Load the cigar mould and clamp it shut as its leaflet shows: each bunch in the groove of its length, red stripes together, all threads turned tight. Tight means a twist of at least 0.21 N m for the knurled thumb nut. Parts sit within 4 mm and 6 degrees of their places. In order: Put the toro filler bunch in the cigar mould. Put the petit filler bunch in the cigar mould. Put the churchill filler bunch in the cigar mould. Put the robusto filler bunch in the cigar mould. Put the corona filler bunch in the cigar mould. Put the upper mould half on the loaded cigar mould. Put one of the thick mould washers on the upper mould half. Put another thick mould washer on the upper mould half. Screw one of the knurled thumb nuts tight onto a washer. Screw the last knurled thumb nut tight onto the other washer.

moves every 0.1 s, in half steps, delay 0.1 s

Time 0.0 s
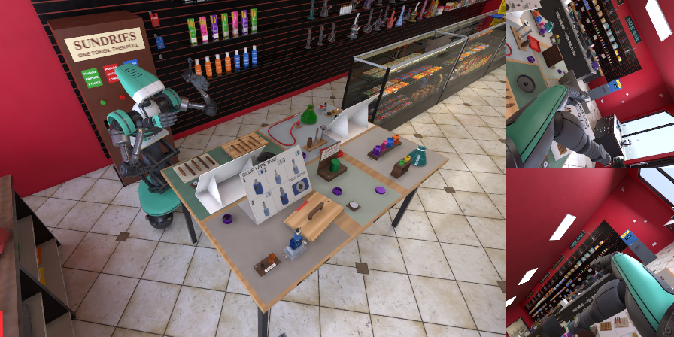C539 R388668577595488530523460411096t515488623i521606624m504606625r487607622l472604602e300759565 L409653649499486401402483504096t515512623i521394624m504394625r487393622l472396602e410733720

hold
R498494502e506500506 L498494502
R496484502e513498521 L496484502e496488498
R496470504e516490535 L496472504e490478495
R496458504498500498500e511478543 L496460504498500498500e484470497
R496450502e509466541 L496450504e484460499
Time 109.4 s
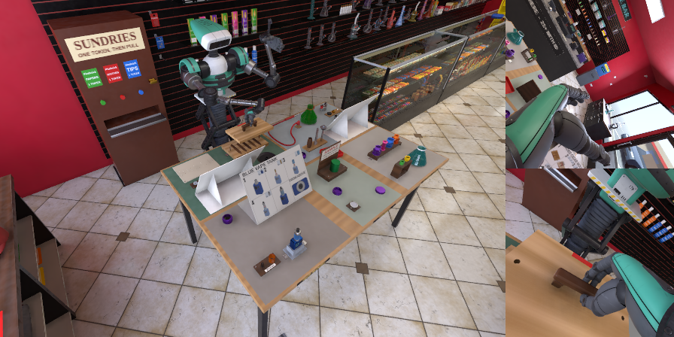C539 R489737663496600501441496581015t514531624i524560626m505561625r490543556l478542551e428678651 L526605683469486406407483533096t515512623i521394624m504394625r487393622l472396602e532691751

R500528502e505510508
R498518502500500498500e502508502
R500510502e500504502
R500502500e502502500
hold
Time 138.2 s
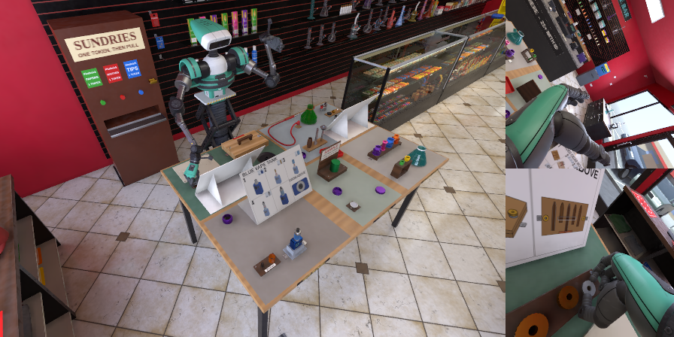C539 R405778551500600500467500406012t518527607i518565608m506544566r490541559l479540553e372692640 L526605683469486406407483534096t515512623i521394624m504394625r487393622l472396602e532691751

R500498500
R500494500
R500488500r499501499
R500484500
R500484500
R500488500500500498500
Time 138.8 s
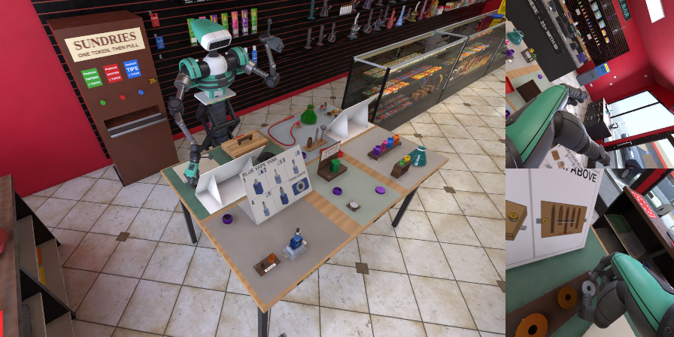C539 R405776551499600500467500406012t518527607i518565608m506545565r490542558l478541553e370691640 L526605683469486406407483534096t515512623i521394624m504394625r487393622l472396602e532691751

R500492500
hold
hold
R500486500
R500468500
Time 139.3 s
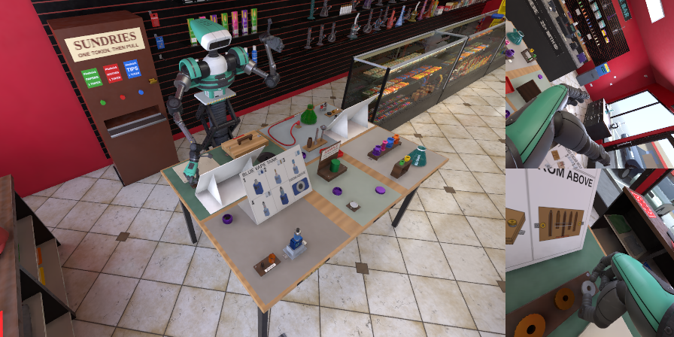C539 R405774551500600500466500406012t518527607i518565608m506545565r490542558l478541553e369690640 L526605683469486406407483534096t515512623i521394624m504394625r487393622l472396602e532691751

R500442500
R500424500
R502412504500498500500
R505414510500496500500t499503498i501494497
R520432533500488500500
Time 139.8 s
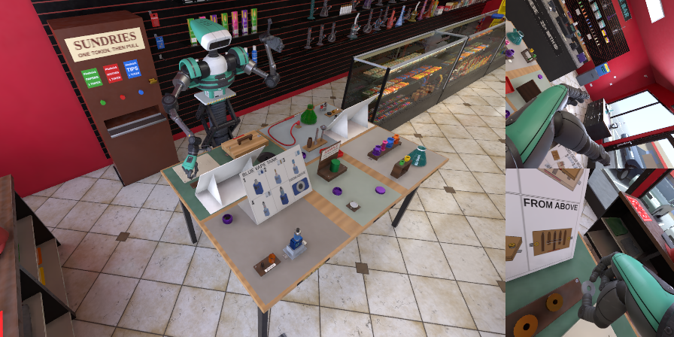C539 R405760551500600500467500406012t518527607i518565608m506545565r490542558l478541553e362684639 L526605683469486406407483534096t515512623i521394624m504394625r487393622l472396602e532691751

R534454559502478500500
R550476586502468500500e453476513
R561492605502462500500e457480513
R566500615502458500500e463484513
R566502615502458500500
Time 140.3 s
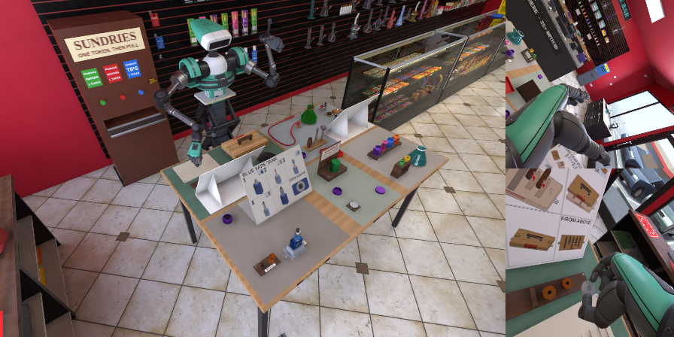C539 R415749568500600499487499401012t517527607i518565608m506545565r490542558l478541553e350678641 L525605683469486406407483534096t515512623i521394624m504394625r487393622l472396602e532691751

R566500613502458500500
R566504615502458500500
R566502615502456500500
R566502615502456500500
R566500615502458498500
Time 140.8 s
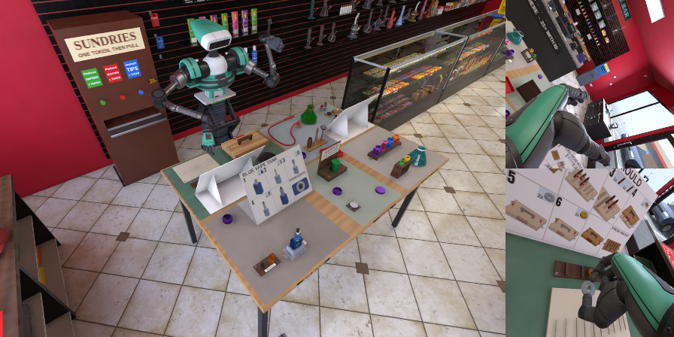C539 R431749597499600499524499403012t517527607i518565608m506545565r490542558l478541553e346677644 L526605683469486406407483534096t515512623i521394624m504394625r487393622l472396602e532691751

R566502613502460498500
R561508605502462500500e523514492
R554518592500466500500
R538536563500476500500
R521554540502486500500
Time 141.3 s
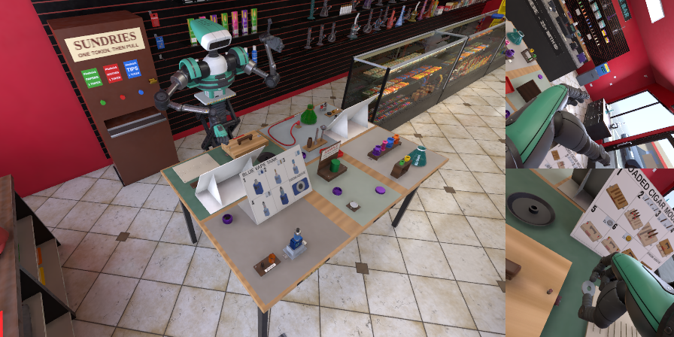C539 R448751624500600499556500417012t517527607i518565608m506545565r490542558l478541553e350681642 L526605683469486406407483534096t515512623i521394624m504394625r487393622l472396602e532691751

R507554517
R502538506500498498500
R498520500
hold
hold
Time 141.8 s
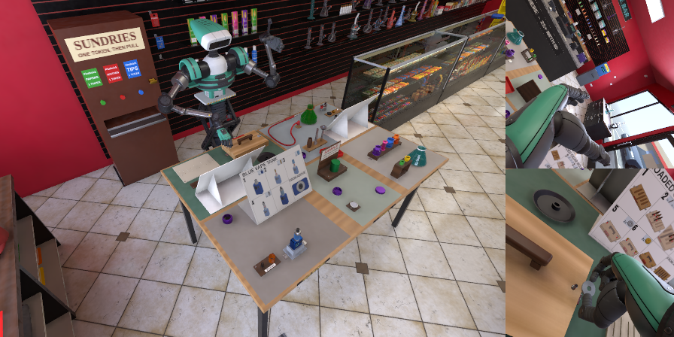C539 R450761629500600500561500421012t517527607i518565608m506545565r490542558l478541553e353687643 L526605683469486406407483534096t515512623i521394624m504394625r487393622l472396602e532691751

hold
R504502502
R506504504
R511508509
R515510511
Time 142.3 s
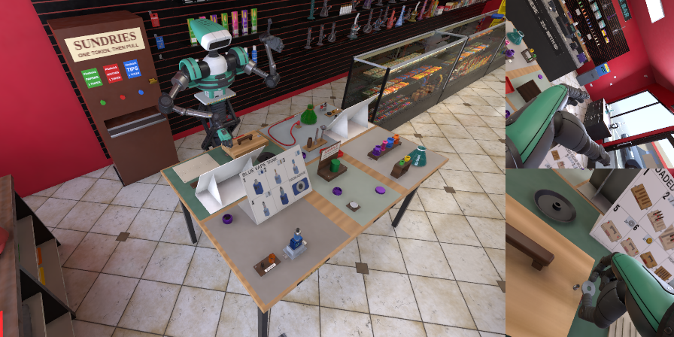C539 R451762629500600500561500421012t517527607i518565608m506545565r490542558l478541553e354687643 L526605683469486406407483534096t515512623i521394624m504394625r487393622l472396602e532691751

R513512509
R510510507
R506510504
R502510502
R500508500
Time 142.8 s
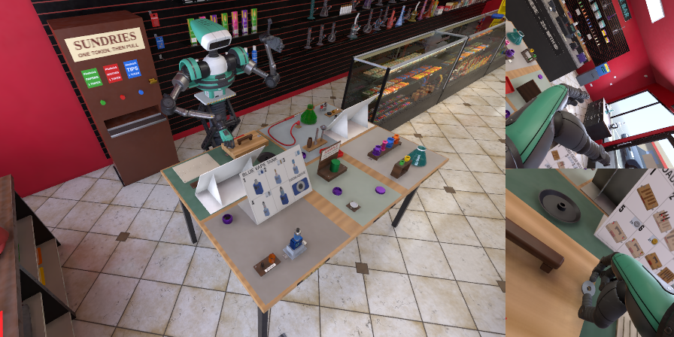C539 R454765631500600500561500421012t517527607i518565608m506545565r490542558l478541553e357690643 L526605683469486406407483534096t515512623i521394624m504394625r487393622l472396602e532691751

hold
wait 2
R500500500t499501500i500497499
R500502500t500499500i500499500
Ri500501500
Rt500498500i500502500
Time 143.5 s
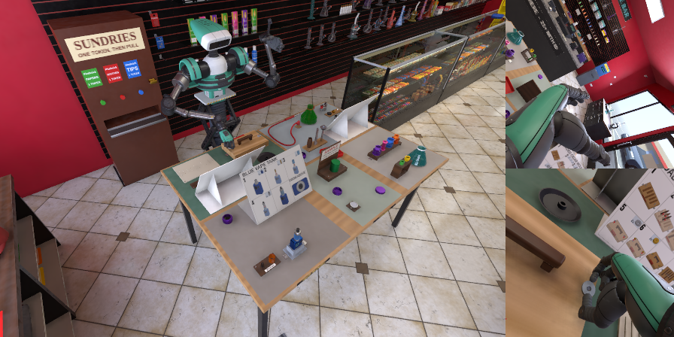C539 R454766631500600500561500421013t517527607i518565608m506545565r490542558l478541553e357691643 L526605683469486406407483534096t515512623i521394624m504394625r487393622l472396602e532691751

R500494500t500497500i500504500
R500488500t499492500i499509499m500499505r500500503l500500502
R500482500m500500506r500500504l501497503
R500478502t499496499m500500506r500499503l501498504
R500484500m500500505r500500502l500499502
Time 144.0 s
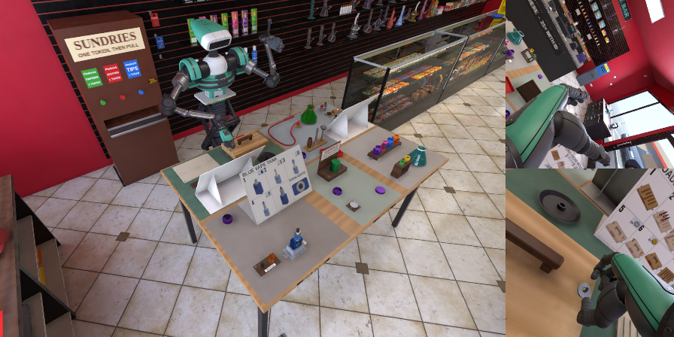C539 R454764631500600500561500421023t517520607i517573608m506544568r490542560l478541554e357690643 L526605683469486406407483534096t515512623i521394624m504394625r487393622l472396602e532691751

Rr500500502l500500502
Rm500499503r500500502
Rr500500502l501499502
Rm500500501r500500502l501500501
Rt501499504i499503506
Rt503491513i498513515r500499501
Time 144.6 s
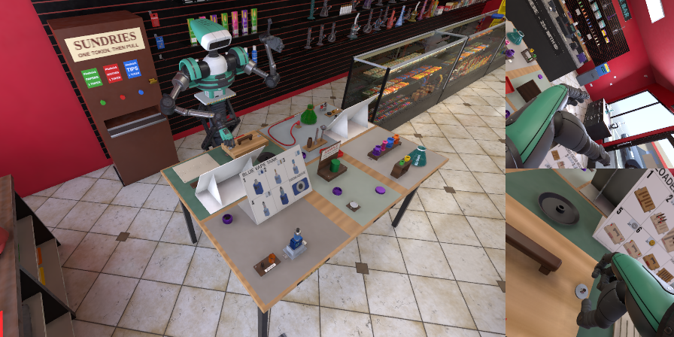C539 R454762631500600500561500421025t516519606i517575607m506543574r490541564l479539558e357689643 L526605683469486406407483534096t515512623i521394624m504394625r487393622l472396602e532691751

Rt500480517i498524516r500499501l500500501
Rt497472512i500526509
Rt498478505r500499501
Rr500500501
Rt500496500i500502500
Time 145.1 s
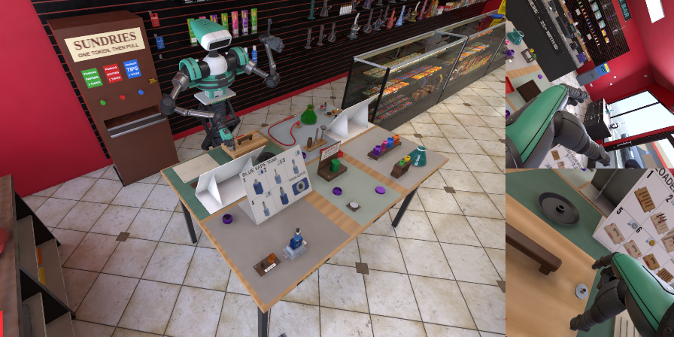C539 R454762631500600500561500421069t516490624i515605624m506544574r490540566l479539559e357689643 L526605683469486406407483534096t515512623i521394624m504394625r487393622l472396602e532691751

Rt499499500
Rt499499500
hold
R500490500
R500476500t500503501i500499501e498484494
R498456494t500508502i500494502
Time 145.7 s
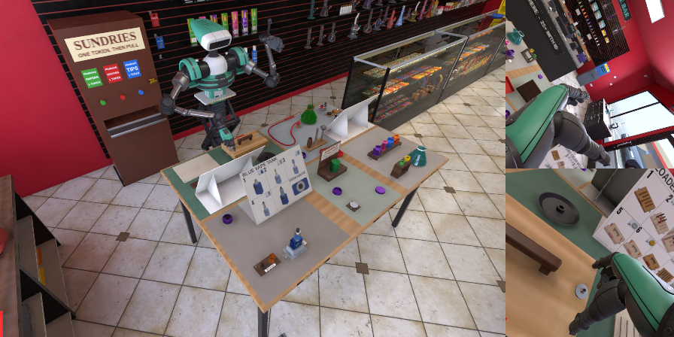C539 R454762631500600500561500421072t515488623i515606624m506544574r490540566l479539559e357689643 L526605683469486406407483534096t515512623i521394624m504394625r487393622l472396602e532691751

R493440485t500513502i500489502
R483444463500504500500t500512501i500488501
R469460432500508500500t500510500i500491500
R455482405500512502500t500508499
R448492388500512500500t500508499i500494499
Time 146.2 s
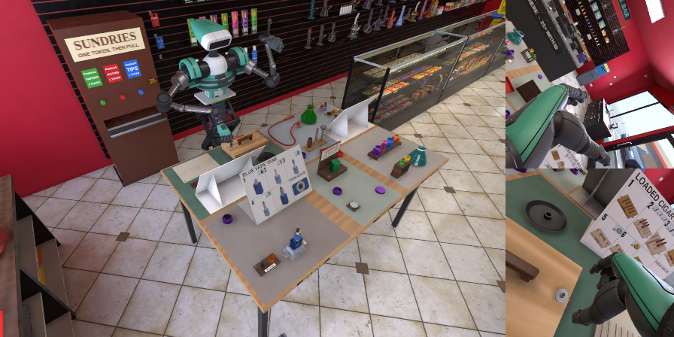C539 R451750624500600499559500419050t515502625i515591627m506544574r490540566l479539559e352682642 L526605683469486406407483534096t515512623i521394624m504394625r487393622l472396602e532691751

R446498382500514500500t500510499i500490499
R446498380500514500500t500511500i500490500
R446500382500514500500t500511500i500489500
R444500380500514500500t500501500i500497500e500486496
R444500382498514500500t500497500
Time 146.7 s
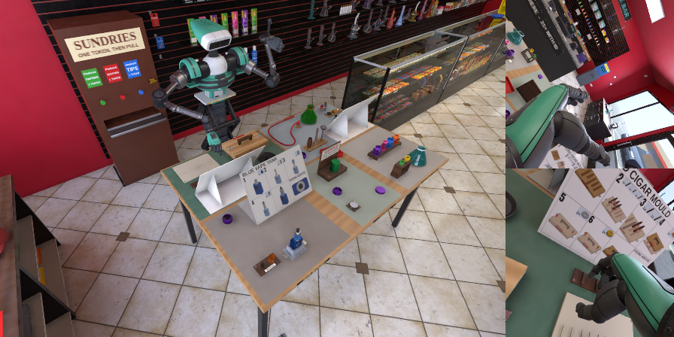C539 R437749594499600500549501413029t515517624i515579626m506544574r490540566l479539559e347678643 L526605683469486406407483534096t515512623i521394624m504394625r487393622l472396602e532691751

R446500384498514500500t500501500i500496500
R455514401498512500500
R465532423498508500500t500505500
R479556454500504500500t500502500
R491574481500502500500t500506499i500494499m500500498r500500498l500500499
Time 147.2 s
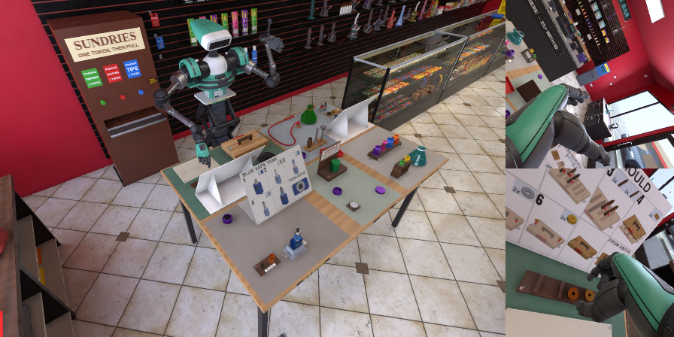C539 R425751569500600500540500408025t515518624i515574626m506544574r490540566l479539559e351678641 L525605683469486406407483534096t515512623i521394624m504394625r487393622l472396602e532691751

R498572498t500502500i500499500m500500499r500499500l500500501
R500554504t500503499i500496499r500500499l501500500
R500528502t499499500i499502500m500500501r500500501l501500501
hold
hold
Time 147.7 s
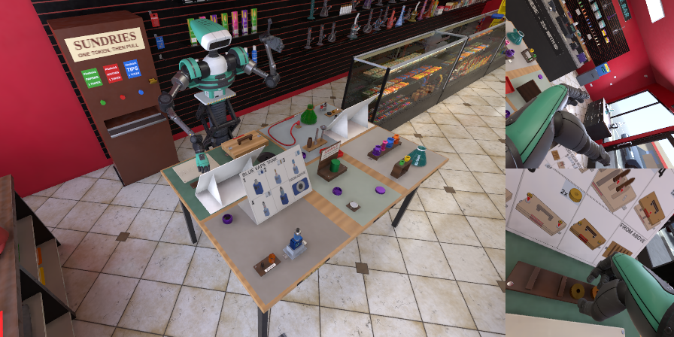C539 R423766565500600500539501408019t515523624i515570625m506543573r490540565l479539559e356684641 L526605683469486406407483534096t515512623i521394624m504394625r487393622l472396602e532691751

Rt500499501
hold
R502504502
R502510502
R504518502
R504524502
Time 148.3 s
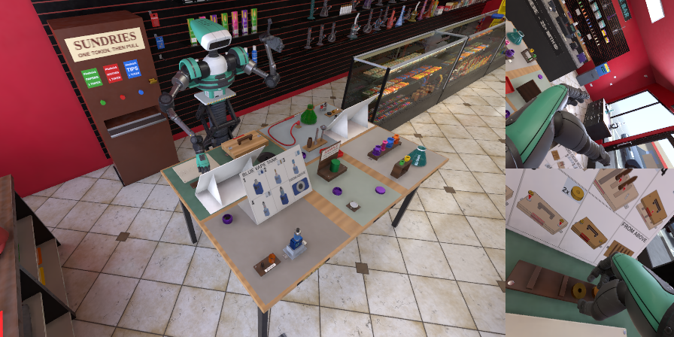C539 R423767565500600500539500408021t515521625i515572625m506544574r490540566l479539560e357685641 L526605683469486406407483534096t515512623i521394624m504394625r487393622l472396602e532691751

R504524502
R504518502t500502500
R502510500t500506499i500496500
Rt500506500
R500502500t500505500i500496500
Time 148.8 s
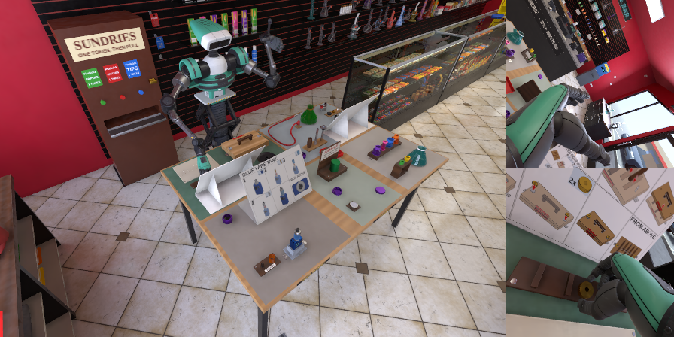C539 R424772565500600500539500408019t515523625i515572625m506544574r490540566l479539560e359687641 L526605683469486406407483534096t515512623i521394624m504394625r487393622l472396602e532691751

Rt500504500i500496500
Rt500499500i500498500
Rt501504499i501496499r500500499l500500499
R500498500t501507498i501494498m500500497r500500497l500500497
R500490500i501495499
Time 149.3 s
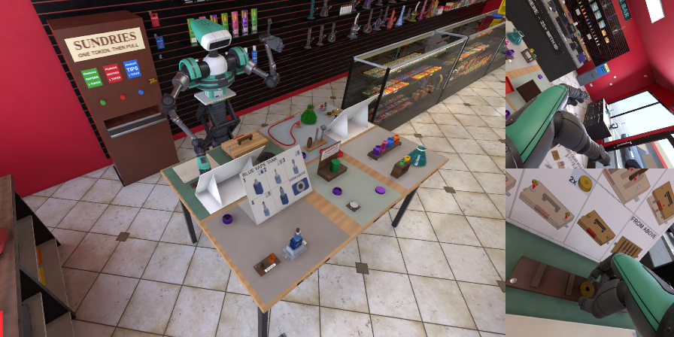C539 R424773565500600500539500408015t515526625i515568625m506543574r490540566l479539560e359687641 L526605683469486406407483534096t515512623i521394624m504394625r487393622l472396602e532691751

R500478500t500507498i500495499m500500497r500500497e492484497
R500456500m500500497r500500497l501501497e484474497
R500434500t500506499i500494499m500500497
R500418500m500500497r500500497
R502412502t501505499m500500497r500501498l500501498
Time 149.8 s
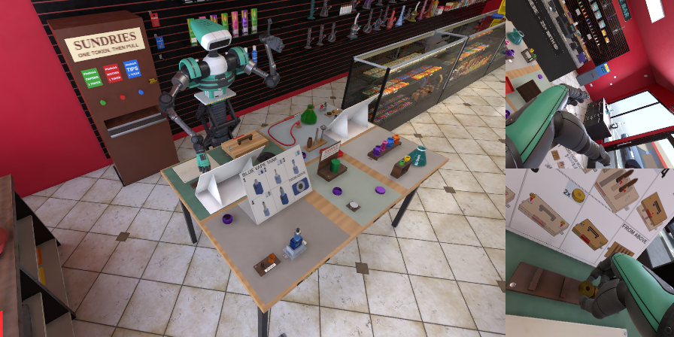C539 R424765565500600500539500408013t515528624i515568625m506544569r490540561l479540555e356683640 L526605683469486406407483534096t515512623i521394624m504394625r487393622l472396602e532691751

R511420513500494500500
R524434530500486500500
R542458553502474500500t501506499i501494499m500501499r500501499
R561478575502466500500
R574494589500458500500
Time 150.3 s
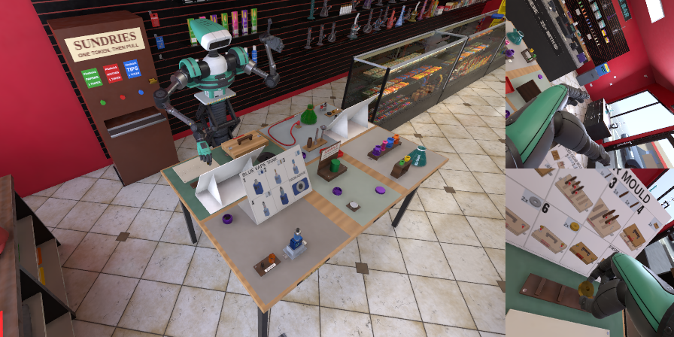C539 R429747571500600499547500412013t515528624i515568625m507544566r490541559l479541553e350677641 L525605683469486406407483534096t515512623i521394624m504394625r487393622l472396602e532691751

R577498596500456500500e506498496
R577500598502456500500
R579498596502456500500
R579500596502454500500
R577500596502454498500
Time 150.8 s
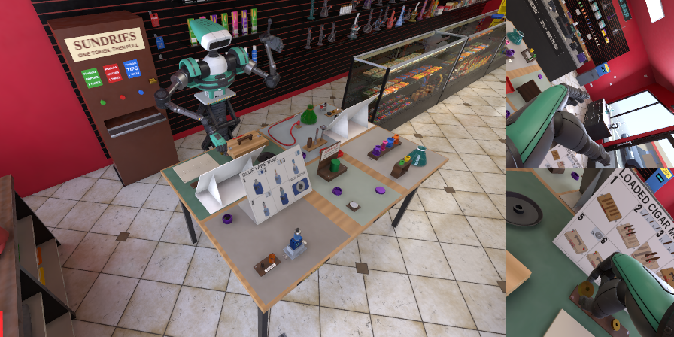C539 R448746595499600499576500436013t515528624i515568625m507545566r490542559l479541553e353677640 L526605683469486406407483534096t515512623i521394624m504394625r487393622l472396602e532691751

R577500598500456498500
R577500598500456500500e545510487
R577500598500454500500e551510488
R579498596502454498500e559510488
R579498596502456498500
